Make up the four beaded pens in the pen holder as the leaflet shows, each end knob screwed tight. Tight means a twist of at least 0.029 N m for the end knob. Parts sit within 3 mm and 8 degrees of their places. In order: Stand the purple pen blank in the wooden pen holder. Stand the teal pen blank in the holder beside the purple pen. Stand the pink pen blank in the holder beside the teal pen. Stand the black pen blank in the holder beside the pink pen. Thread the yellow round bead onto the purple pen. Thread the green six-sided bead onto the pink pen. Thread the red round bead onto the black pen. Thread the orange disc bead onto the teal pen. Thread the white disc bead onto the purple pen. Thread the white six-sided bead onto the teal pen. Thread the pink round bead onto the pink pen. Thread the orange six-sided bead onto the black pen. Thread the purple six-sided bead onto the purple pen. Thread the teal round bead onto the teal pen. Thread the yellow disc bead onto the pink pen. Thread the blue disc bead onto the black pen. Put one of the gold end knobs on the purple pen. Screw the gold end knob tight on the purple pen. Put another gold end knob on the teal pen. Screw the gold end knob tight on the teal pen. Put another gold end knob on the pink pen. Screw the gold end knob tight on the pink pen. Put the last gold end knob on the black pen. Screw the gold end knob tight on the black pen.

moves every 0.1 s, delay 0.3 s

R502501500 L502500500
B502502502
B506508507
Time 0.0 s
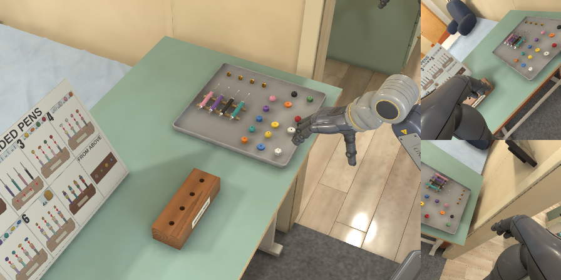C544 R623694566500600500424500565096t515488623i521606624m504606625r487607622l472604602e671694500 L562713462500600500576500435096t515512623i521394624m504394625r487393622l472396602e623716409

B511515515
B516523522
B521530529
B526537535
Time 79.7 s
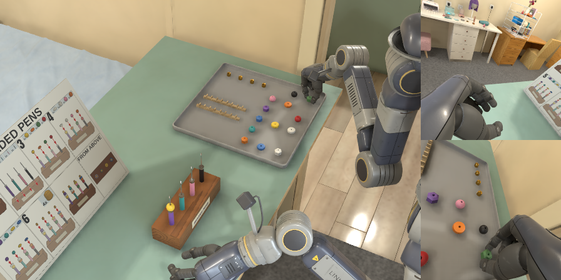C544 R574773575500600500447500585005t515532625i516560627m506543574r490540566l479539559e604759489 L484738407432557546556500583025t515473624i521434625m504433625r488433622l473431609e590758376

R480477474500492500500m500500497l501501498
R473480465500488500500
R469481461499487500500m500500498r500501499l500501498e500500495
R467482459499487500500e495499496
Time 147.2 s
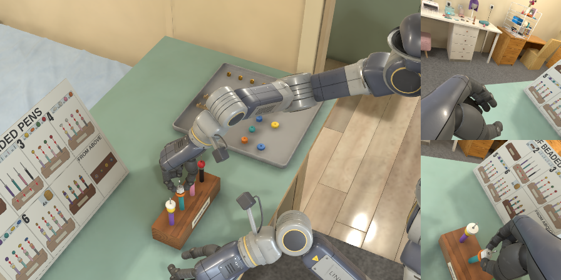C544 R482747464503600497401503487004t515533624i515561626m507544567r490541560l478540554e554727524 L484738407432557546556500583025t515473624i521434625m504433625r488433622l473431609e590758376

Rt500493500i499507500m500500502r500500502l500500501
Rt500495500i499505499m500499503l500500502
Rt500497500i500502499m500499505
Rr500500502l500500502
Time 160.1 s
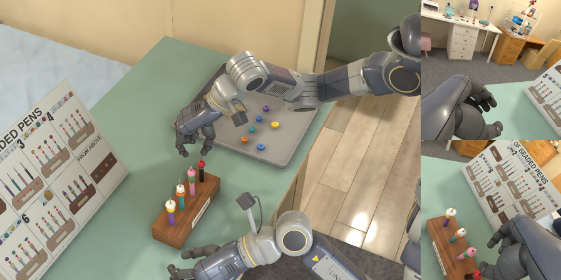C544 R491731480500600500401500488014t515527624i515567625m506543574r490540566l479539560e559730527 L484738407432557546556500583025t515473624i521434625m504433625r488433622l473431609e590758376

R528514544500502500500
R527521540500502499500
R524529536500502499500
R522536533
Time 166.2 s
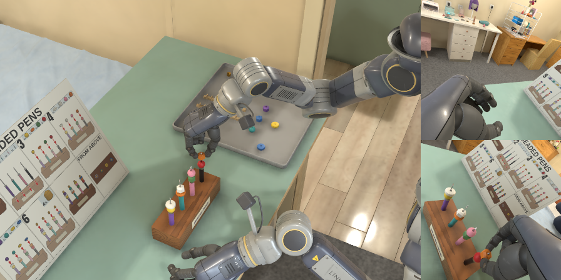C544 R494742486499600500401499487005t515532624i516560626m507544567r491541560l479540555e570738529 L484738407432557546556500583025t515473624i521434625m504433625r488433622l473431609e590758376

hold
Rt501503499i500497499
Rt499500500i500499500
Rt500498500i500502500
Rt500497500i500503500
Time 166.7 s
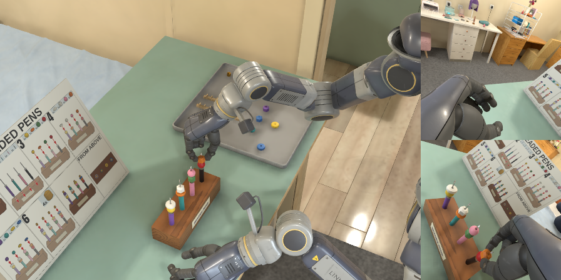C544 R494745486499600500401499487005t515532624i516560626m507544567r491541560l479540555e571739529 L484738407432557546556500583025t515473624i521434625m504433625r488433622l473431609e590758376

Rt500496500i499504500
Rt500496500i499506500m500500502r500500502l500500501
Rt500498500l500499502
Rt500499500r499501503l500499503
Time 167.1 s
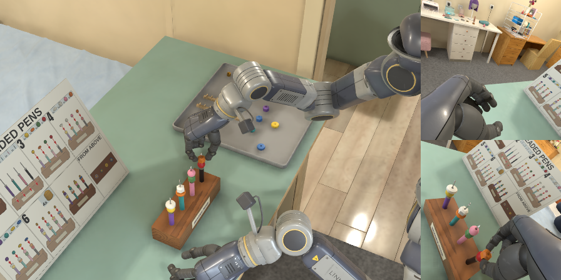C544 R494745486498600500401499487009t515529624i516562626m507544567r491541560l479540555e571739529 L484738407432557546556500583025t515473624i521434625m504433625r488433622l473431609e590758376

Rm500500502r500500502
Rm500500502r500500502l500500502
R501495500r500500502l500500502
R501485500m499500502
R504475504m499500502r500500502
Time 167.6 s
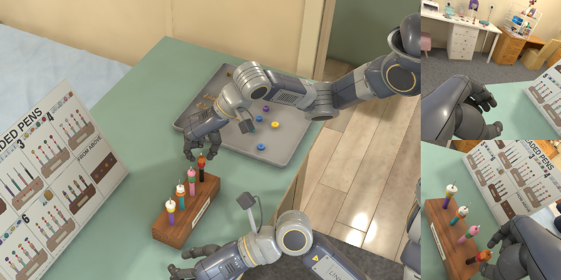C544 R494745486498600500401499487014t515527624i515568626m507544569r490541563l478539558e571739529 L484738407432557546556500583025t515473624i521434625m504433625r488433622l473431609e590758376

R508466511m500500502r500499501e487481512
R514471522500501500500m500500502r500499501e498486516
R522486535m500500502e515499516
R527500543e529510514
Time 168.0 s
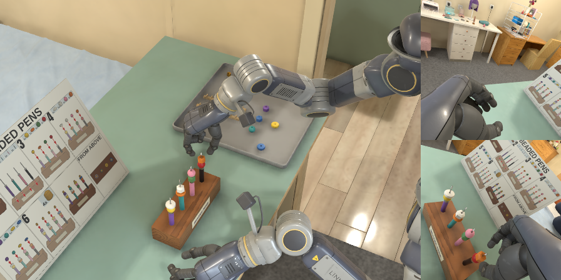C544 R494738487498600500401498487014t515526624i515568626m506544572r490541565l478539559e568736530 L484738407432557546556500583025t515473624i521434625m504433625r488433622l473431609e590758376

R528508544500501499500e535514510
R526514543500502499500e538516505
R525519542e539518500
R525522540500501499500e538518495
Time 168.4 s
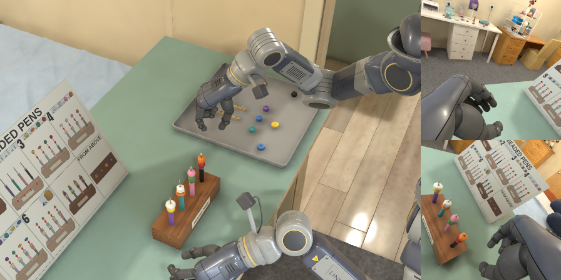C544 R503731500498600500401498488014t515526624i515568626m506543574r490540566l478539560e574735536 L484738407432557546556500583025t515473624i521434625m504433625r488433622l473431609e590758376

R525523539e536517490
R524524539500501500500e533515487
R524524539500502500500
R524524539
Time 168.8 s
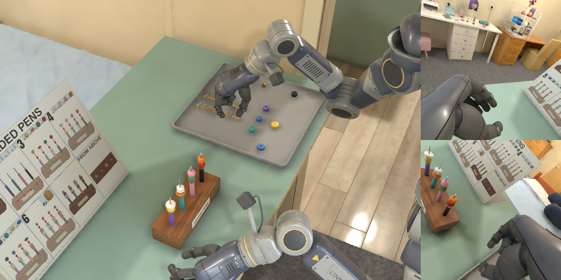C544 R514738519499600500400499491014t515526624i515568626m506543574r490540566l478539560e592744536 L484738407432557546556500583025t515473624i521434625m504433625r488433622l473431609e590758376

R524524539501501499500
R525525539501501499500
R525524539
R524524538500502500500
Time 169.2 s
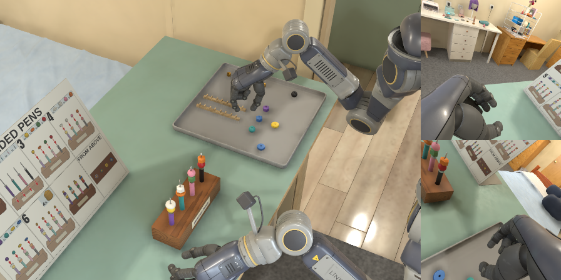C544 R523747534499600499400499493014t515526624i515568626m506543574r490540566l478539560e605750528 L485738407432557546556500583025t515473624i521434625m504433625r488433622l473431609e590758376

R523524538
R521520533e510498501
R516514524501501499500
R510509514
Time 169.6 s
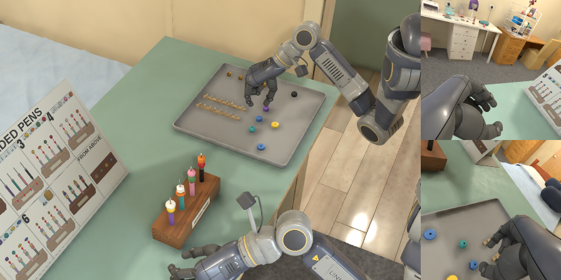C544 R535759553499600499400499495014t515526624i515568626m506543574r490540566l478539560e612753522 L485738407432557546556500583025t515473624i521434625m504433625r488433622l473431609e590758376

hold
R501501500
hold
hold
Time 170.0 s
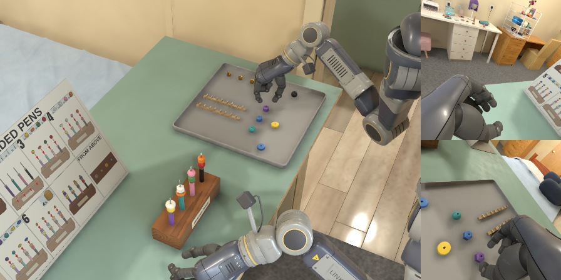C544 R542766565500600500400500496014t515526624i515568626m506543574r490540566l478539560e615752522 L485738407432557546556500583025t515473624i521434625m504433625r488433622l473431609e590758376

hold
hold
R500500498
hold
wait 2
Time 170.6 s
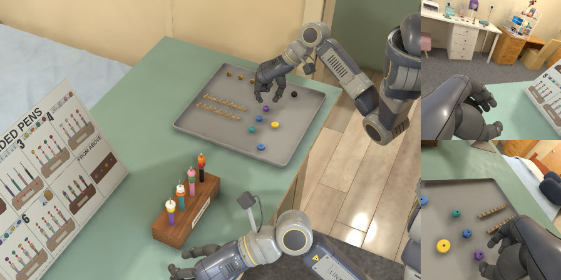C544 R542766565500600500400500496014t515526624i515568626m506543574r490540566l478539560e615752522 L485738407432557546556500583025t515473624i521434625m504433625r488433622l473431609e590758376

R500508499
R498516499
R498517499
R500514499
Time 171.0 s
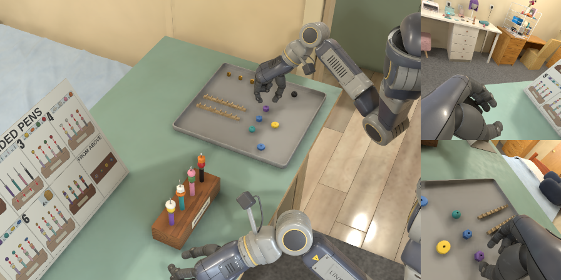C544 R541766565500600500400500496014t515526624i515568626m506543574r490540566l478539560e615753522 L484738407432557546556500583025t515473624i521434625m504433625r488433622l473431609e590758376

R501509499
hold
hold
Rt500504500i500494500
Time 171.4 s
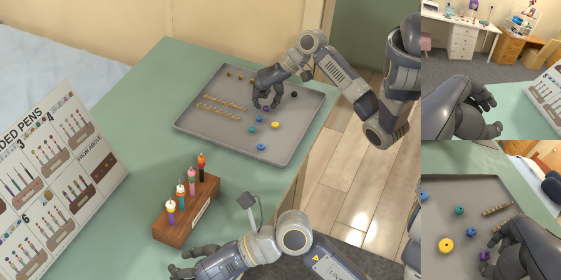C544 R540772565500600500400500496014t515526624i515568626m506543574r490540566l478539560e614754519 L484738407432557546556500583025t515473624i521434625m504433625r488433622l473431609e590758376

hold
Rt500504500i501493500
Rt500504500i501493500
Ri501493500
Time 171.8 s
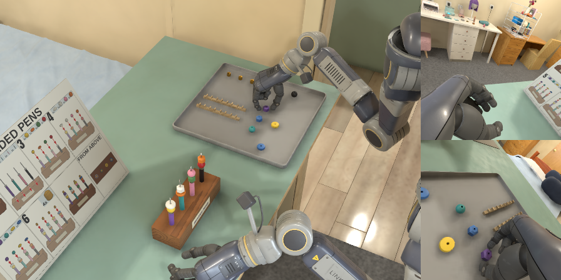C544 R541773564500600500400500496012t515528624i515566626m506543574r490540566l478539560e614754519 L485738407432557546556500583025t515473624i521434625m504433625r488433622l473431609e590758376

Rt500499500i500496499
Rt500504499i500494498m500500499r500500499l501500499
Rt501506498m500500497r500500497l501500497
R501499500t501508498
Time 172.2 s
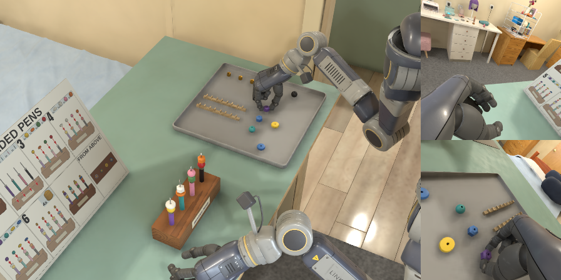C544 R541773564500600500400500496006t515531625i516560626m506544574r490540566l478539560e614754519 L484738407432557546556500583025t515473624i521434625m504433625r488433622l473431609e590758376

R501490499m500500497r500500497
R499479496t500506499i501495499m500500497r500500497l500501498
R493474485i501494498m500500497
R486473473500499501500
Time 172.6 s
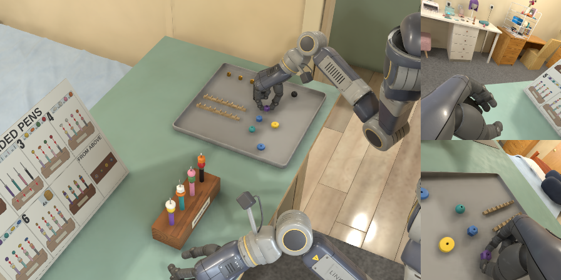C544 R541772565500600500400500496006t515531624i516559626m506544572r490540563l479539557e614754519 L484738407432557546556500583025t515473624i521434625m504433625r488433622l473431609e590758376

R480474463m500500498r500501499l500500499e493497509
R478475458500499500500
R477476456
R477476456500499500500
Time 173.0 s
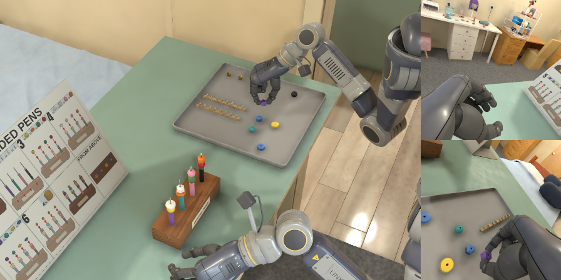C544 R536761557499600500400499495006t515530625i516558626m506544569r490540561l479540555e613753522 L485738407432557546556500583025t515473624i521434625m504433625r488433622l473431609e590758376

R477476456
R477476456499499500500
R477476456
R477475457500499500500e465481521
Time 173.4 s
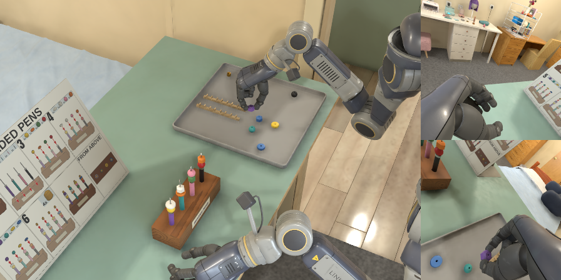C544 R525750538500600501400500494006t515530625i516558626m506544568r490541560l478540555e607751526 L484738407432557546556500583025t515473624i521434625m504433625r488433622l473431609e590758376

R476476456e461478518
R476478455499499501500e457478511
R476482454499498501500
R476486453
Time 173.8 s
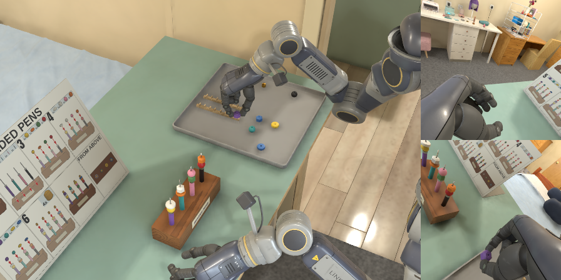C544 R516740521500600500400500493006t515530625i516558626m506544568r490541560l478540555e594745535 L484738407432557546556500583025t515473624i521434625m504433625r488433622l473431609e590758376

R475491452500499500500
R474496451
R474499451500499501500
R475501451e468484480
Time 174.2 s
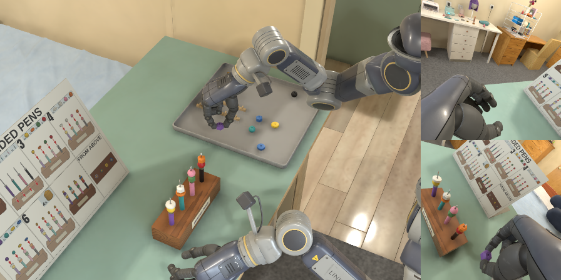C544 R503732499500600500400500491006t515530625i516558626m506544568r490541560l478540555e575736536 L484738407432557546556500583025t515473624i521434625m504433625r488433622l473431609e590758376

R475501452500499501500
R474501452
R474502452499499501500
R476502455499499501500
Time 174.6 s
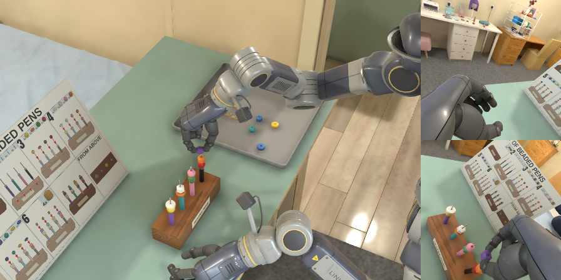C544 R491731477500600500401500489006t515530625i516558626m506544568r490541560l478540555e559729528 L484738407432557546556500583025t515473624i521434625m504433625r488433622l473431609e590758376

R481501464
R487501475500499501500t502507499i501496499
R494501489
R500501498
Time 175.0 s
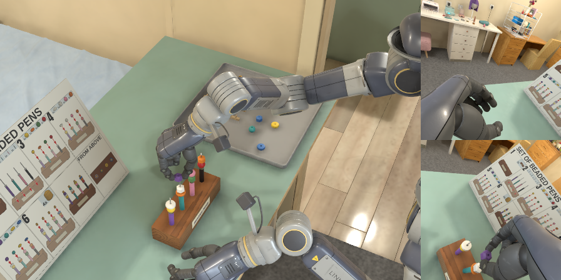C544 R480731457500600500401500488006t515530625i516558626m506544568r490541560l478540555e547722516 L484738407432557546556500583025t515473624i521434625m504433625r488433622l473431609e590758376

hold
R501500501
R501501500
R500507498502500500500e498497500
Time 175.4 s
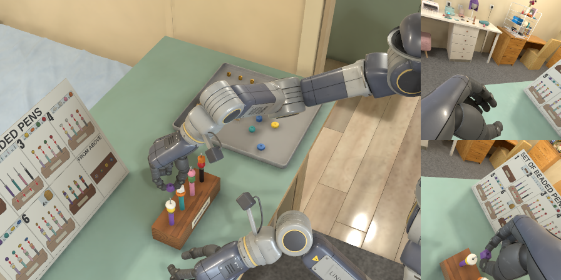C544 R477732452500600500401500487005t516531625i516559626m506544568r490541560l478540555e544720510 L484738407432557546556500583025t515473624i521434625m504433625r488433622l473431609e590758376

R500513497504500500500
R500513498503500500500
R501511499502500500500
R501510501
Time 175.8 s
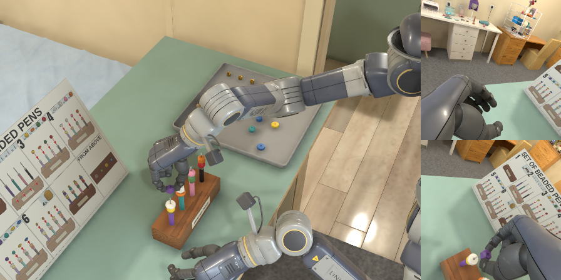C544 R477733452500600502401500487005t516531625i516559626m506544568r490541560l478540555e544720511 L484738407432557546556500583025t515473624i521434625m504433625r488433622l473431609e590758376

R501511501t499506498i500494498
R500513502
R500514502
R501510501
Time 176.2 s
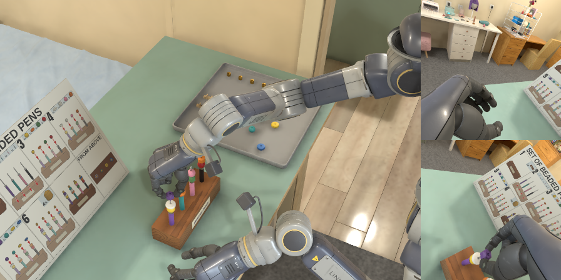C544 R477738452500600505401500487005t516531625i516559626m506544568r490541560l478540555e545721510 L484738407432557546556500583025t515473624i521434625m504433625r488433622l473431609e590758376

hold
hold
hold
hold
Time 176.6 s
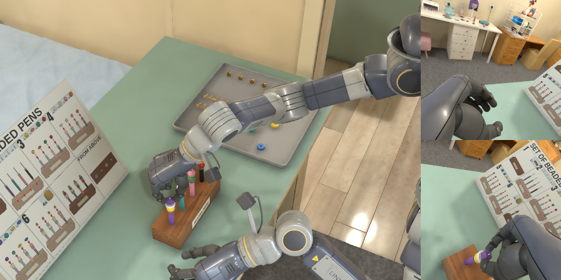C544 R476743452500600505401500487005t515531624i516559626m506544568r490541560l478540555e546724510 L484738407432557546556500583025t515473624i521434625m504433625r488433622l473431609e590758376

R501500501
R502500502
hold
hold
hold
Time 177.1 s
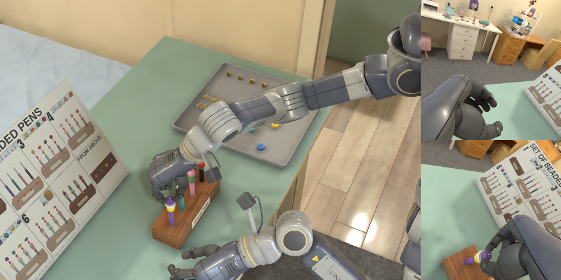C544 R476743452500600505401500487005t515531624i516559626m506544568r490541560l478540555e546724510 L484738407432557546556500583025t515473624i521434625m504433625r488433622l473431609e590758376

Rt501503499i501497499
Rt501500500i500499500
Rt500498500i500502500
Rt499497500i499503500
Rt499496500i499504500
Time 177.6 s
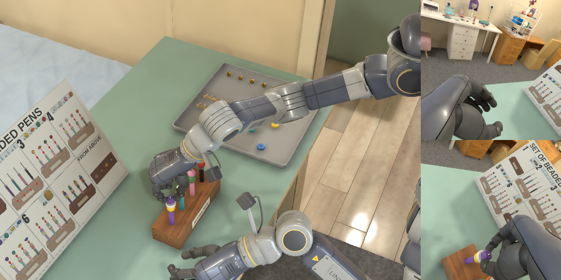C544 R477742452500600505401500487006t515531624i516559626m506544568r490541560l478540555e547724511 L484738407432557546556500583025t515473624i521434625m504433625r488433622l473431609e590758376

Rt500495500i499507500m500500502r500500501l500500501
Rt501498500m500499503r500500502l500500502
Rm500500505r500500503
Rt500501500m500499503r500500503l500500502
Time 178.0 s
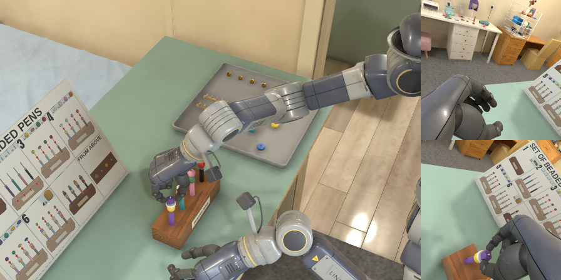C544 R477742452500600505401500487010t515528624i515562626m506544568r490541560l478540555e547724511 L484738407432557546556500583025t515473624i521434625m504433625r488433622l473431609e590758376

Rm500500502l500500502
R501495500m500500502r500500502
R501485500
R505476506r500500502l501500501
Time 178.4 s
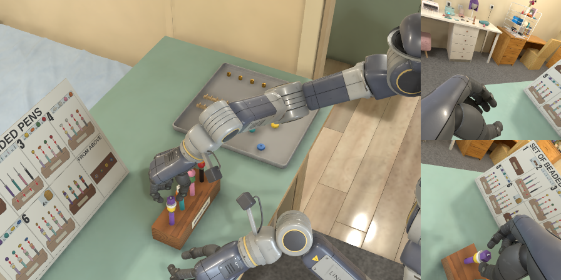C544 R477742452500600505401500487015t515526624i515568626m506543572r490541563l478540556e547724511 L484738407432557546556500583025t515473624i521434625m504433625r488433622l473431609e590758376

R511472518500501500500r500499501
R518478531500502500500e505496522
R524490541499502500500l500499501e514505529
R527499546499502499500
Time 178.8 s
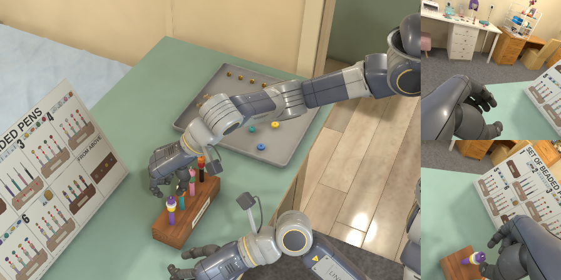C544 R477737453500600505401500487014t515526625i515568626m506543574r490541565l478540558e545722511 L484738407432557546556500583025t515473624i521434625m504433625r488433622l473431609e590758376

R528501547500502499500
R528501546500502499500
R528502545499502499500
R528503545499503500500e532513523
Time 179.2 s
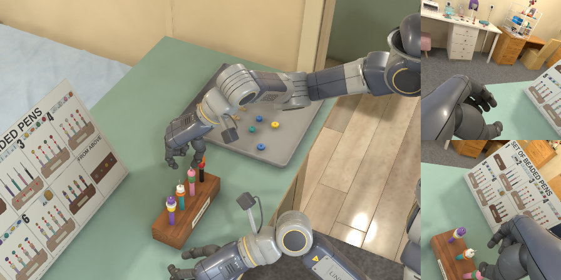C544 R486730469500600504400500490014t515526625i515568626m506543574r490540566l479539559e551724522 L484738407432557546556500583025t515473624i521434625m504433625r488433622l473431609e590758376

R528503546500503500500
R527507546500502499500
R526513544500502499500
R525520541500502499500
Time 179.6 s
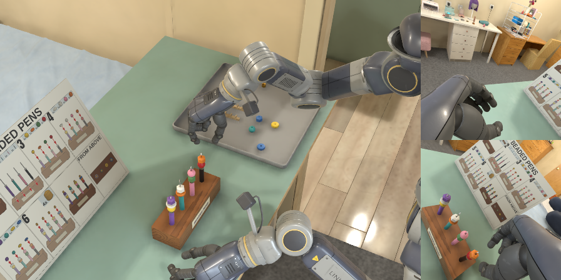C544 R498731489499600502400500494014t515526625i515568626m506543574r490540566l479539560e565732532 L484738407432557546556500583025t515473624i521434625m504433625r488433622l473431609e590758376

R524526539500502500500
R523530537500502500500e546522490
R522532535500503500500
R521533535
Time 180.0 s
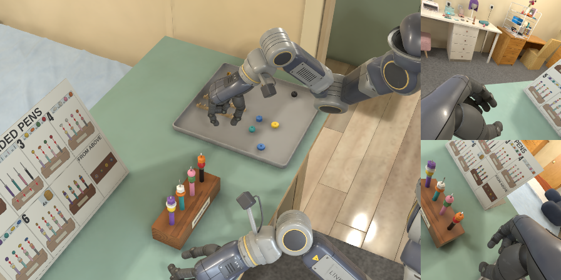C544 R510736508500600502400500497014t515526625i515568626m506543574r490540566l479539560e583740536 L484738407432557546556500583025t515473624i521434625m504433625r488433622l473431609e590758376

R521534535499502499500
R521534535499502499500
R521533534500502500500
R519528529500502500500
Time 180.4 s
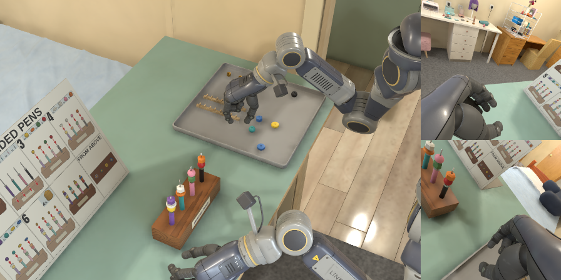C544 R519749524500600501400500500014t515526625i515568626m506543574r490540566l479539560e602750528 L485738407432557546556500583025t515473624i521434625m504433625r488433622l473431609e590758376

R514521522500502500500
R508513513
R504506505
hold
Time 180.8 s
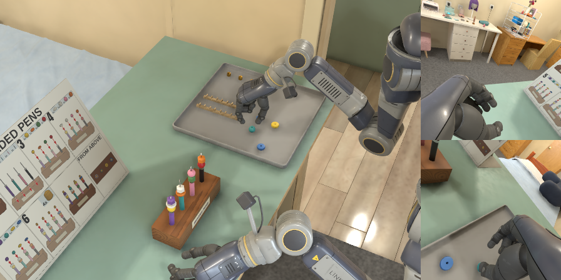C544 R527762537500600500400500503014t515526625i515568626m506543574r490540566l479539560e611756515 L484738407432557546556500583025t515473624i521434625m504433625r488433622l473431609e590758376

hold
hold
hold
hold
R501500499
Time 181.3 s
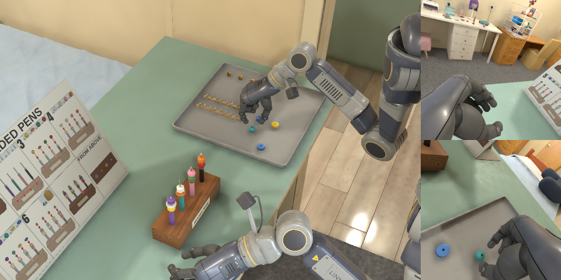C544 R530766542500600500400500505014t515526625i515568626m506543574r490540566l479539560e612756512 L484738407432557546556500583025t515473624i521434625m504433625r488433622l473431609e590758376

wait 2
R499508500
R497516500
R498517500
R499514500
R501509500
